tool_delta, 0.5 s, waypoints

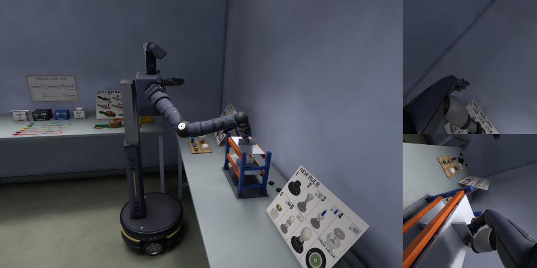R 285 572 1304, 52 85 11, -18 -2 98, 1, tips 15 39 125, 24 55 126, 6 56 125, -10 42 56, -22 42 51. L -185 413 2220, 88 5 -46, -47 10 -88, 96, tips 15 12 123, 21 -106 124, 4 -106 125, -13 -107 122, -28 -104 102. Base. Camera 855, 1 38 92, 100 -3 0

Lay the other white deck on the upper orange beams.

R506500508500495500499t502516494i498491496m500493497r500499501l501499501 L500500499 B500500500
